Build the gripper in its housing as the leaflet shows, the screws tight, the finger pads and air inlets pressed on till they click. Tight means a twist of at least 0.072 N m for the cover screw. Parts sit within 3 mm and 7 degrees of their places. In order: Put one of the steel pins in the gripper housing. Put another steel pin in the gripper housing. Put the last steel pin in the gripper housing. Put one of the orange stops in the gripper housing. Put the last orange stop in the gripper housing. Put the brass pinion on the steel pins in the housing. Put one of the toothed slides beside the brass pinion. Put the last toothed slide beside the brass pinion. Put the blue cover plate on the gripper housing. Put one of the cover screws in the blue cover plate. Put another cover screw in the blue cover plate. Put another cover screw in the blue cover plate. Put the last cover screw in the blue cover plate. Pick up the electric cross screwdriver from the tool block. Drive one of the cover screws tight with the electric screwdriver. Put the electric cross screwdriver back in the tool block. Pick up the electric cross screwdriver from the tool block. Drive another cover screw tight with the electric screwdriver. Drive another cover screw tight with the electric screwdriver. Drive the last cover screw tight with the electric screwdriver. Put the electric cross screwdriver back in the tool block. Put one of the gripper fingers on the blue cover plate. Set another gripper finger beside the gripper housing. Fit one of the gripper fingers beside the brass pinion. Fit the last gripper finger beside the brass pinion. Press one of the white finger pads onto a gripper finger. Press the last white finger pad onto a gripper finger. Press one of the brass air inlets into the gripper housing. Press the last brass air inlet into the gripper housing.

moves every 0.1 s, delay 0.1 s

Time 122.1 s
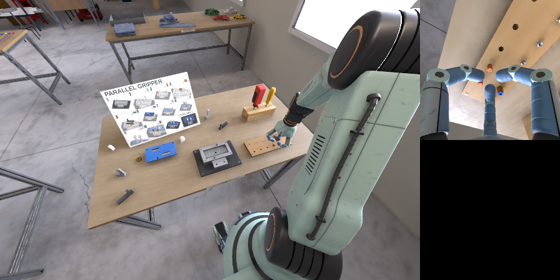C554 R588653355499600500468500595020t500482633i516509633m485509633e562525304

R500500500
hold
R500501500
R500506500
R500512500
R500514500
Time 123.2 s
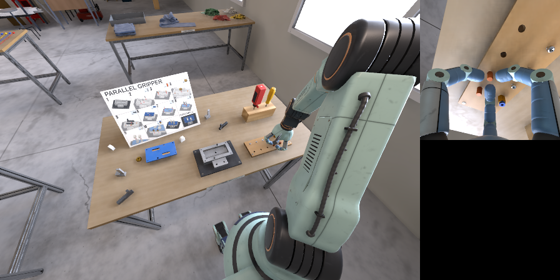C554 R588659355501600500468500595020t500482633i516509633m485509633e563528308

hold
Rt500505500
Rt500505500i495497500m505497500
Rt500504500i495497500m505497500
Rt500505500i495497500m505497500
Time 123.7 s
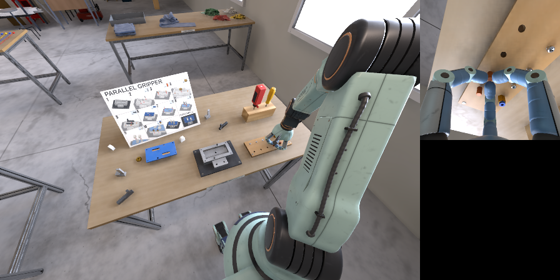C554 R588659355501600500468500595006t500489633i510506633m490506633e563528308

Rt500505499i497498499m503498499
Rt500502498i497498497m503498497
Rt500504496i494496494m506496494
Rm507496494
R500500500
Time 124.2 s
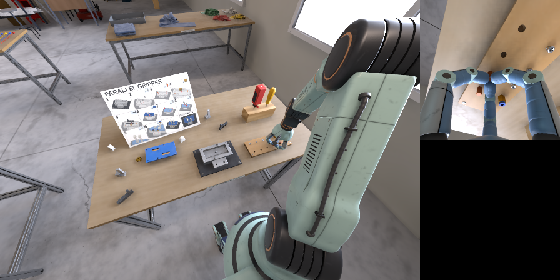C554 R588659355501600500468500595004t500490633i508505633m492505634e563528308

R500495500m506496495
R500489500
R500483500
R500479500
R498478499
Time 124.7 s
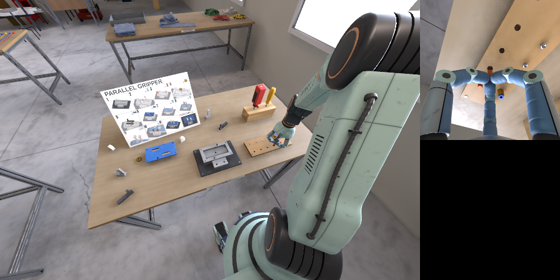C554 R588653355501600500468500595004t500490633i508505633m492505633e562525305

R494481499
R481487496
R466493492
R450496488
R439496485500500501500
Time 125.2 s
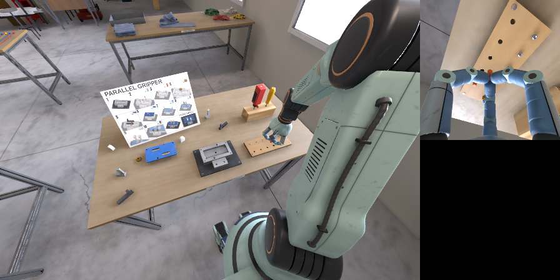C554 R573646352501600500468500595004t500490633i508505633m492505633e554519297

R435496484
R435496484
R434496484
R434497484
R433497484
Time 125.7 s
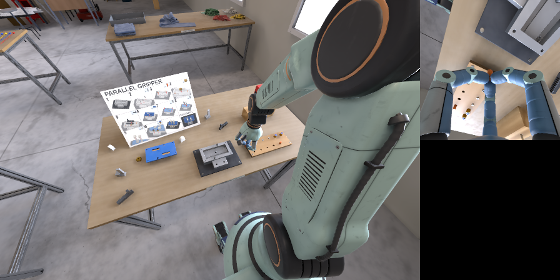C554 R537644344501600500468500595004t500490633i508505633m492505633e541514288

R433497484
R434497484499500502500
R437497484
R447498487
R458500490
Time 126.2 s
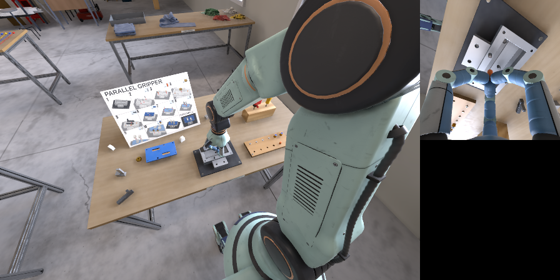C554 R503642336501600500468500595004t500490633i508505633m492505633e531514285

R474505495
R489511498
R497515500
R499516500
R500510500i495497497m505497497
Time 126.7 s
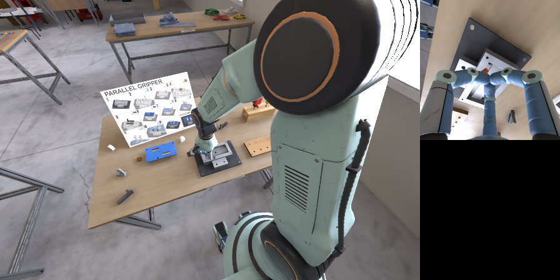C554 R496647334500600500468500595000t500491632i507504632m493503632e527517288

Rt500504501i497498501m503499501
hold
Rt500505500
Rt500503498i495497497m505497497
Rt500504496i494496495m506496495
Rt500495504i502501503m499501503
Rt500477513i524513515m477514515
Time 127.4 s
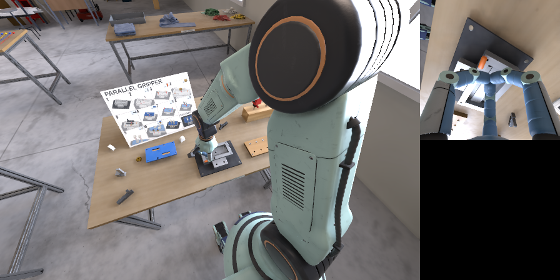C554 R496649334500600500468500595000t500493634i506504634m493504634e526518290

Rt500448517i542524517m458525517
Rt500436510i556532510m444532510
Rt500452501i542525501m455526500
Rt500473496i528516495m472516495
Rt500488496
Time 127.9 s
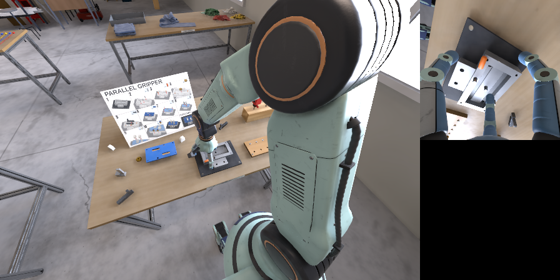C554 R496649334500600500468500595121t500430650i558533651m442534651e526518290

hold
hold
Rt500503500i498499499m502499499
Rt500515500i491495499m509494499
Rt500513500i491495499
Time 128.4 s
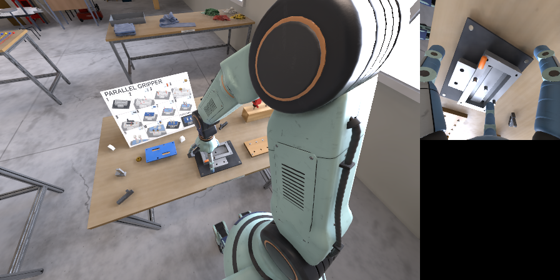C554 R496649334500600500468500595142t500418647i570540647m430540647e526518290

Rt500510499i491495499m509495499
Rt500506500i490494500m510495500
Ri489494500m511494500
Rt500505500i489494500m511494500
Rt500506500i489494500m510494500
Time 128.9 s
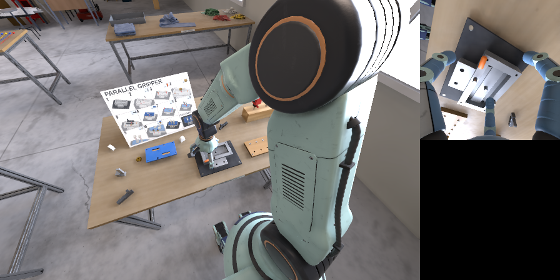C554 R496649334500600500468500595111t500435647i554531647m446531647e526518290

Rt500507500i489494500m510494500
Rt500508500i489494500m510494500
Rt500508500i490494500m510494500
Rt500509500i490494500m510494500
Rt500509500i490494500m510494500
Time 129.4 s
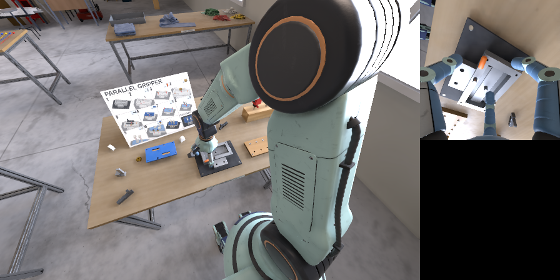C554 R496649334500600500468500595080t500445647i538522646m461523647e526518290

Rt500510500i490494500m510494500
Rt500512500i490494500m511494500
Rt500512500i490494500m511494500
Rt500512500i490494500m511494500
Rt500513500i491495500m509495500
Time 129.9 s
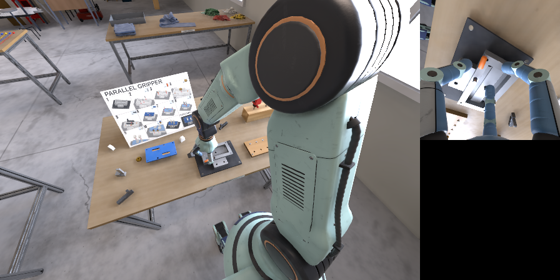C554 R496649334500600500468500595047t500461647i524514647m475514647e526518290

Rt500513500i496497500m505497500
Rt500513500i497498500m503498500
Rt500508497i489494495m511494495
Rt500503500i498499500m501499500
Rt500508496i490495495m510494495
